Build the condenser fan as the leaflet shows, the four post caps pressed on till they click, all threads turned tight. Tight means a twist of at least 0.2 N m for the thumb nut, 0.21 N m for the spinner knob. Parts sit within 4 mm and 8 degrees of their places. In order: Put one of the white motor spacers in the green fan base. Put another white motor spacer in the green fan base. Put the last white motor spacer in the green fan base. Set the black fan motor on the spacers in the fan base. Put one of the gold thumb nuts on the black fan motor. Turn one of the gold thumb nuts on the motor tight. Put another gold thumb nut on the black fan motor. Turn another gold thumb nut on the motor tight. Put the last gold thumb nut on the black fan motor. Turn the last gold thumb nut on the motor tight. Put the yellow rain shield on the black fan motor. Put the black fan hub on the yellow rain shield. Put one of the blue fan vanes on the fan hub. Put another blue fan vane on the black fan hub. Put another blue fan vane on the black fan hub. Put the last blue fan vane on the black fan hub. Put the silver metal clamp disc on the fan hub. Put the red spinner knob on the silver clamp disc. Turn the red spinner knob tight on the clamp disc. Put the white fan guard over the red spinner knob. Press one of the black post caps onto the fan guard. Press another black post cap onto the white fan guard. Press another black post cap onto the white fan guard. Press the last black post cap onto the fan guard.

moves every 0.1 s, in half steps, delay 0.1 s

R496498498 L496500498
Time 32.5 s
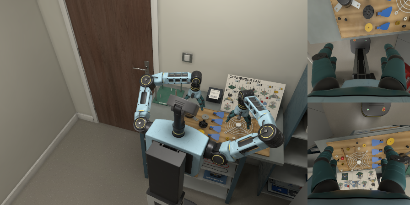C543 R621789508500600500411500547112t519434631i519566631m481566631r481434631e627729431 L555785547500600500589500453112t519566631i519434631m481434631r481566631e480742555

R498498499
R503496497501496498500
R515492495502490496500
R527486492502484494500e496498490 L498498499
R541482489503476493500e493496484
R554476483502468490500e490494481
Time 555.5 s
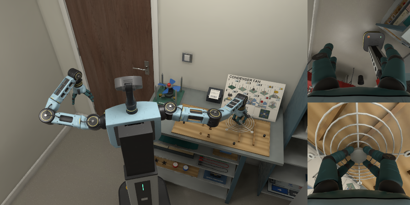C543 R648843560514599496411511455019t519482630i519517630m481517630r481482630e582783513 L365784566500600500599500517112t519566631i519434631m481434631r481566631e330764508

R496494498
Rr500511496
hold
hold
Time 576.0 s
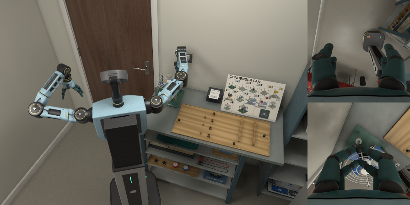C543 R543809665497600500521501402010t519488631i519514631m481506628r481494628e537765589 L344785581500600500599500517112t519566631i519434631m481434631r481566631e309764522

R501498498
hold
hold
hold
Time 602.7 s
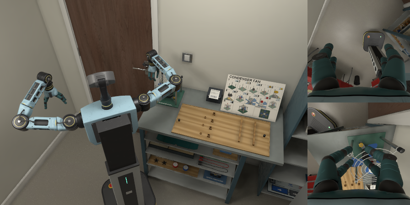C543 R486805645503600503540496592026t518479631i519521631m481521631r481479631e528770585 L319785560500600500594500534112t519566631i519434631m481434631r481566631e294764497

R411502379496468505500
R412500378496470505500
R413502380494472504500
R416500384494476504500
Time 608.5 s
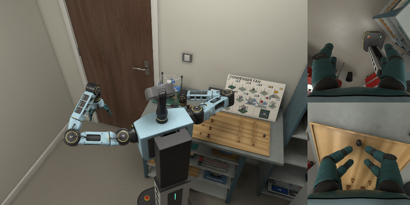C543 R542848579500600500514500599026t518479631i519521631m481521631r481479631e612778552 L401785529500600500594500534112t519566631i519434631m481434631r481566631e377764465

R497540501500498500500
R500540500
R501534498
R502526496
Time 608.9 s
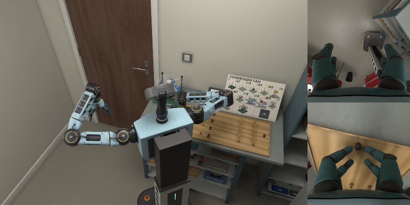C543 R541855580500600500513500599026t518479631i519521631m481521631r481479631e610780553 L401785529500600500594500534112t519566631i519434631m481434631r481566631e377764465

hold
R501506498
hold
Rt500504500i500495500m500495500r500505500
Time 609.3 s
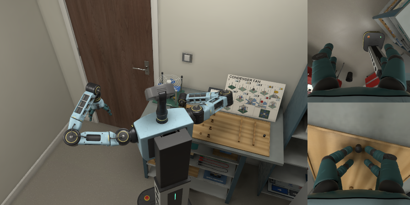C543 R541857580500600500513500599026t518479631i519521631m481521631r481479631e610780554 L401785529500600500594500534112t519566631i519434631m481434631r481566631e377764465

hold
Rt500504500i500495500r500505500
Rt500504500i500495500m500495500r500505500
Rt500504500i500495500m500495500r500505500
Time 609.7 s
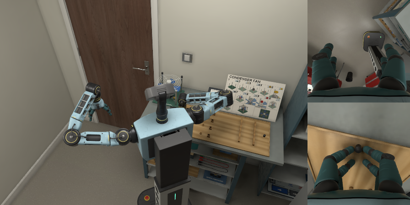C543 R541857580500600500513500599017t518483631i519516631m481516631r481484631e610780554 L401785529500600500594500534112t519566631i519434631m481434631r481566631e377764465

Rt500504500i500495500m500495500r500505500
Rt500499500i500499500m500495500r500505500
Rt500502499i500496498m500497499r500503499
Rt500505498i500491496m500493497r500507497
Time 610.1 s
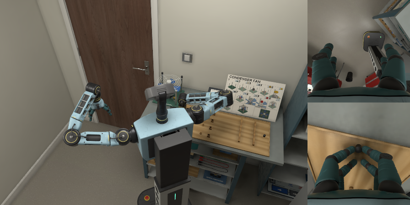C543 R541857580500600500513500599014t518484631i519514631m481511631r481489631e610780554 L401785529500600500594500534112t519566631i519434631m481434631r481566631e377764465

Rt500509497i500487495m500490495r500510495
Ri500488495
R501494498t500509497i500487495m500493497r500507497
R501488498
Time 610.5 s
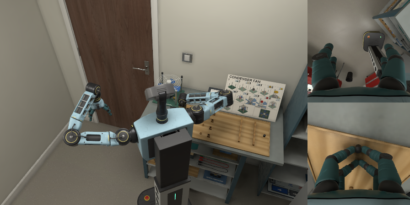C543 R541856580500600500513500599010t518486631i519512631m481506628r481494629e610780554 L401785529500600500594500534112t519566631i519434631m481434631r481566631e377764465

R501478498
R501470498
R501458498
R501452498
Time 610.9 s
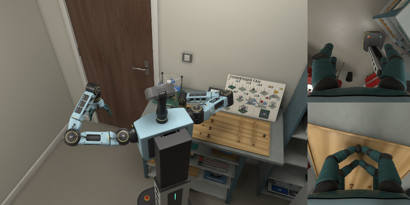C543 R541852580500600500513500599010t518487630i519513631m481506629r481494629e611779553 L401785529500600500594500534112t519566631i519434631m481434631r481566631e377764465

R501456498
R501464498
hold
R501490498
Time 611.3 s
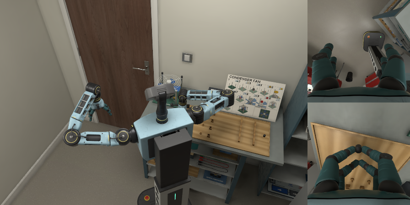C543 R541846579500600500513500599010t518487630i519513631m481506629r481494629e612778552 L401785529500600500594500534112t519566631i519434631m481434631r481566631e377764465

hold
hold
hold
R488486514500502500500e489490517 Le500500500
R474470533500504500500
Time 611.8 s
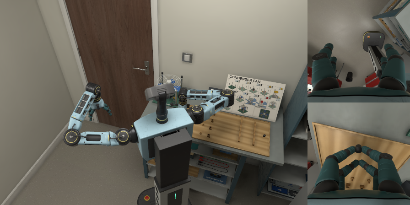C543 R541845580500600500513500599010t518487630i519513631m481506629r481494629e611778552 L401785529500600500594500534112t519566631i519434631m481434631r481566631e377764465

R454448561500508500500
R439434581500512500500
R427420595501516498500
R419414603501518498500
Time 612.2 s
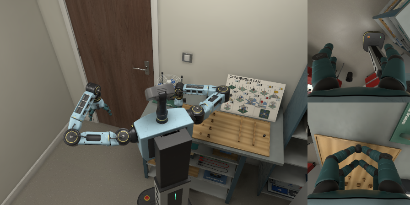C543 R532836592501600499519501598010t518487630i519513631m481506629r481494629e602775563 L401785529500600500594500534112t519566631i519434631m481434631r481566631e377764465

R416410604501522498500
R416410606503522499500e394460565
R416410606503524499500e386460557
R418412607503522499500e379460548
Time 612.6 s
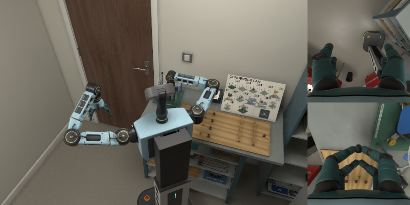C543 R518821610502600499531501595010t518487630i519513631m481506629r481494629e585769574 L401785529500600500594500534112t519566631i519434631m481434631r481566631e377764465

R415416608503522499500
R417424609503520499500
R418440605503518499500
R426458597503514499500
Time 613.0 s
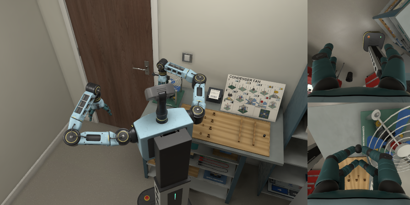C543 R504808628502600497542501591010t518487630i519513631m481506629r481494629e561764580 L401785529500600500594500534112t519566631i519434631m481434631r481566631e377764465

R443488572504510500500
R464512546504508500500
R486518523
R498514510
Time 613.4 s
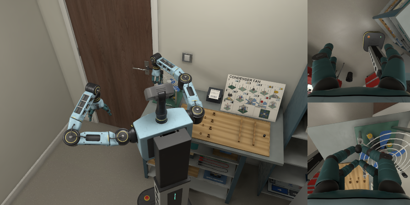C543 R496808638503600497547501588010t518487630i519513631m481506629r481494629e542764579 L401785529500600500594500534112t519566631i519434631m481434631r481566631e377764465

hold
R504502500
hold
hold
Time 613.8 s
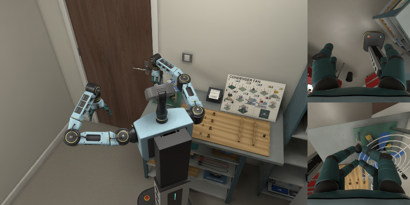C543 R496808638503600499547500588010t518487630i519513631m481506629r481494629e542764579 L401785529500600500594500534112t519566631i519434631m481434631r481566631e377764465

hold
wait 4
R503508497498498499500
R504514495
R504518495
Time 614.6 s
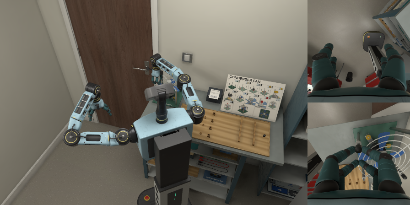C543 R496809638503600498547500588010t518487630i519513631m481506629r481494629e541764579 L401785529500600500594500534112t519566631i519434631m481434631r481566631e377764465

R503518497499500497500
R503516497
R503516497
R503514497
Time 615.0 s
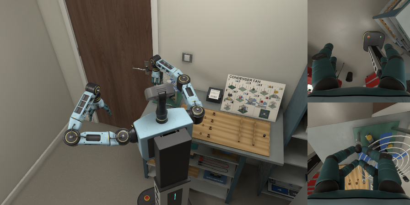C543 R496812638504600497547500589010t518487630i519513631m481506629r481494629e541766579 L401785529500600500594500534112t519566631i519434631m481434631r481566631e377764465

R505512498
hold
hold
hold
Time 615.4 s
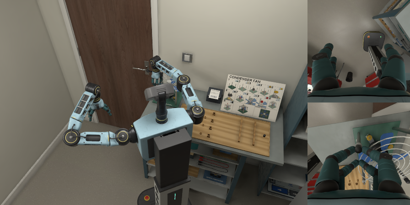C543 R496813638504600498547500588010t519487630i519513631m481506629r481494629e541766580 L401785529500600500594500534112t519566631i519434631m481434631r481566631e377764465

R505498498
R505488498
R503476497
R503468497
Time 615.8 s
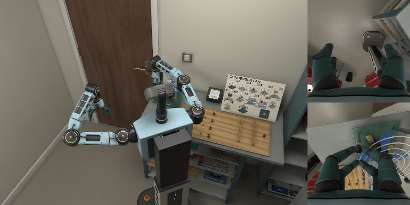C543 R496813638504600498547500588010t519487630i519513631m481506629r481494629e541765579 L401785529500600500594500534112t519566631i519434631m481434631r481566631e377764465

R502472496
hold
hold
hold
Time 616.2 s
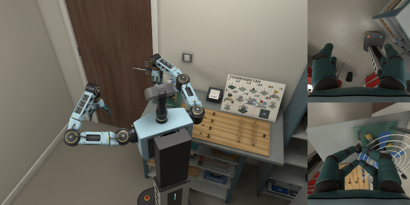C543 R496809638504600498547500588010t519487630i519513631m481506629r481494629e540764579 L401785529500600500594500534112t519566631i519434631m481434631r481566631e377764465

hold
hold
hold
R506500496
hold
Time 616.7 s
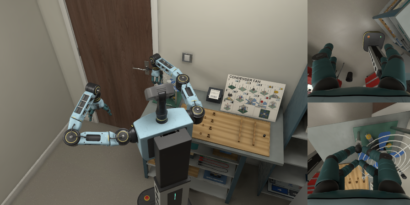C543 R496809638504600498547500588010t519487630i519513631m481506629r481494629e540764579 L401785529500600500594500534112t519566631i519434631m481434631r481566631e377764465

R506500496
hold
hold
hold
hold
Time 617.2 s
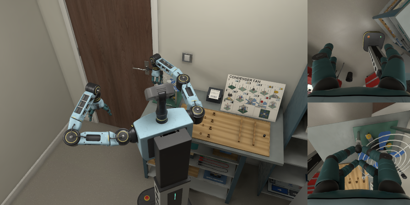C543 R496809638504600498547500588010t519487630i519513631m481506629r481494629e540764579 L401785529500600500594500534112t519566631i519434631m481434631r481566631e377764465

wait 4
R503506497
R503512497501500498500
R503516497
R502516496
R502516496
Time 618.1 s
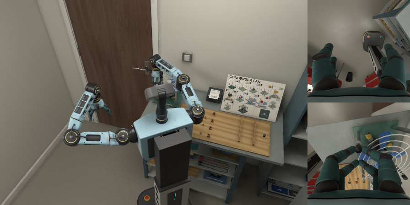C543 R496811638505600498547500589010t519487630i519513631m481506629r481494629e541765579 L401785529500600500594500534112t519566631i519434631m481434631r481566631e377764465

R503516497
R503514497
R505512498
hold
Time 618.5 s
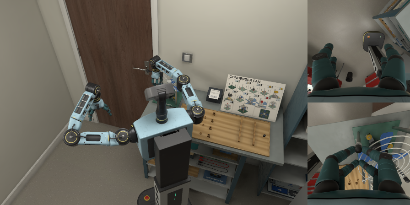C543 R496814638505600498547500588010t519487630i519513631m481506629r481494629e541766579 L401785529500600500594500534112t519566631i519434631m481434631r481566631e377764465

hold
hold
hold
R502504496t500514494i500478490m500485492r500515492
R502508496t500521488i500468480m500475483r500525483
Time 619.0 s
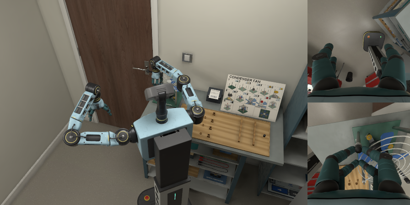C543 R496814638505600498547500588010t519487630i519513631m481506629r481494629e541766580 L401785529500600500594500534112t519566631i519434631m481434631r481566631e377764465

R503514497t500523487i500466478m500473481r500527481
R503516499i500466478
R503518499i500465477r500527481
R503518499
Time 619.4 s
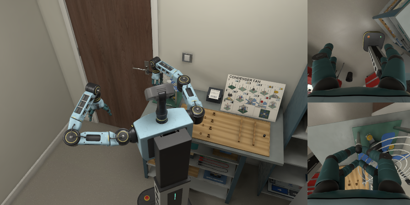C543 R496816638505600498547499588008t518488629i519512631m481505628r481495628e542767580 L401785529500600500594500534112t519566631i519434631m481434631r481566631e377764465

Rt500522489
hold
R503514499
hold
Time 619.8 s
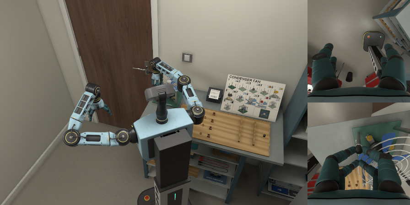C543 R496816638504600499547499588008t518488629i519512631m481505628r481495628e542768580 L401785529500600500594500534112t519566631i519434631m481434631r481566631e377764466

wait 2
R503506499
R503498499
R503494499
R503492499
R503492499
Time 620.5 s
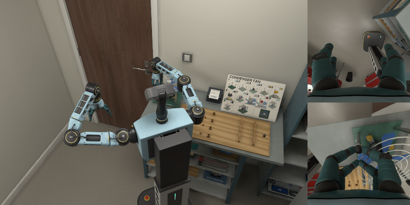C543 R496816638505600498547499588008t518488630i519512631m481505628r481495628e542767580 L401785529500600500594500534112t519566631i519434631m481434631r481566631e377764466

hold
hold
hold
Rt500512495i500481491m500485492r500514492
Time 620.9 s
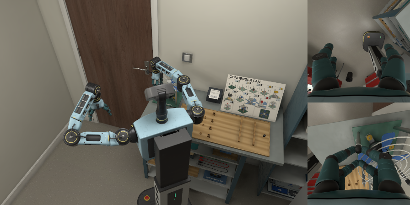C543 R496816638505600497546500589008t518487630i519512631m481505628r481495628e541767580 L401785529500600500594500534112t519566631i519434631m481434631r481566631e377764465

Rt500499500i500499500m500501500r500501500
Rt500498500i500502500m500502500r500498500
Rt500496500i500504500m500504500r500496500
R502496496t500495500i500507500m500508501r500491501
Rt500494500i500507500m500509502r500490502
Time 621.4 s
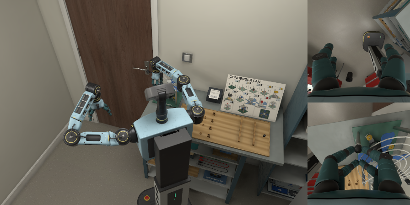C543 R496815638505600498547500589015t518483630i519515631m481508628r481492629e541767580 L401785529500600500594500534112t519566631i519434631m481434631r481566631e377764465

Rt500497500i500505500m500509502r500490502
Ri500502500m500507502
R506488496r500496501
R512468492r500497501
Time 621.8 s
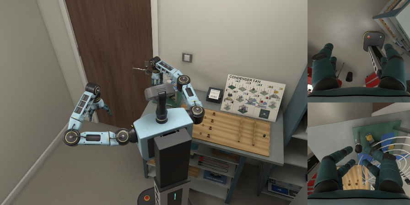C543 R496815638505600498547500588025t518479631i519520631m481518631r481482630e542767580 L401785529500600500594500534112t519566631i519434631m481434631r481566631e377764465

R531450482500504500500i500501500m500503500r500497500
R562442465500508500500t500500501m500502500r500498500
R595450446500514500500
R623468431500518500500r500499500
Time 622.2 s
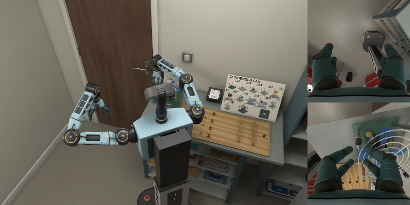C543 R501808635505600498549499587025t518479631i519521631m481521631r481480631e554763580 L401785529500600500594500534112t519566631i519434631m481434631r481566631e377764465

R638490422497522501500
R643506420497526501500
R641518419497528501500
R639526419497530501500e641522434
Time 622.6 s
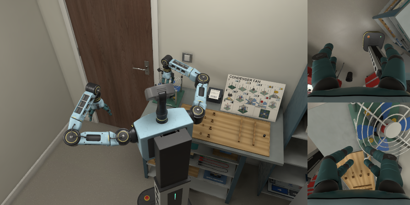C543 R523806623504600499559499581026t518479631i519521631m481521631r481479631e583765575 L401785529500600500594500534112t519566631i519434631m481434631r481566631e377764465

R639530419497532501500e631522422
R636532420497534501500e620526413
R636534420496534500500e608528404
R636536421496536498500
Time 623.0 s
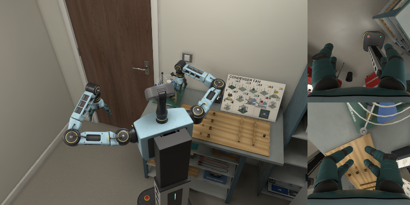C543 R545810611503600499573499569026t518479631i519521631m481521631r481479631e604769561 L401785529500600500594500534112t519566631i519434631m481434631r481566631e377764465

R634536421498536499500
R634536421498538499500
R634534421498538499500
R633534423498538499500
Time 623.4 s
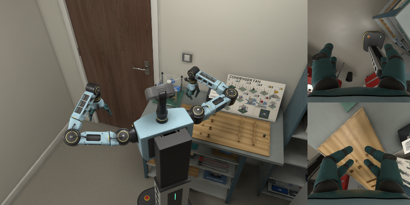C543 R567816598502600498585500553026t518479631i519521631m481521631r481479631e618774540 L401785529500600500594500534112t519566631i519434631m481434631r481566631e377764465

R633534423500538500500
R631534422500538500500e525530365
R631534422500540500500e513530367
R631534422500540500500e502528369
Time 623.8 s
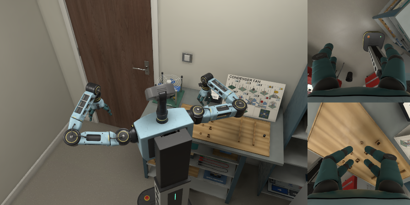C543 R589822586501600498594500533026t518479631i519521631m481521631r481479631e624779517 L401785529500600500594500534112t519566631i519434631m481434631r481566631e377764466

R631534422500540500500e492522376
R631534422500538500500e484518390
R633534423499538497500e481514399
R634534421499538497500e477512413
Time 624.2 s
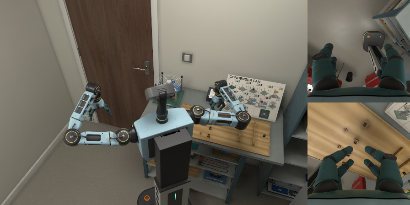C543 R610828574499600499599501511026t518479631i519521631m481521631r481479631e622783498 L401785529500600500594500534112t519566631i519434631m481434631r481566631e377764466

R634536421501538498500e475508423
R634536421501536498500e476508436
R634536421501536498500e478508448
R634534421501534498500e484502461
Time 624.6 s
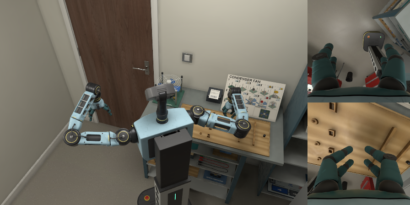C543 R632833562499600499600501490026t518479631i519521631m481521631r481479631e618784487 L401784529500600500594500534112t519566631i519434631m481434631r481566631e377764466

R636534420501534498500e487504473
R636536420501532498500e492504484
R637536418499530497500e498508499
R637536418499528497500
